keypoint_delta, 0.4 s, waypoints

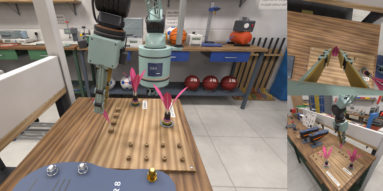R -154 282 474, -23 97 1, 3 0 100, 31. Camera 411, 0 46 89, 100 0 0

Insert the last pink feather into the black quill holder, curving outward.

R522424510523501485484501469
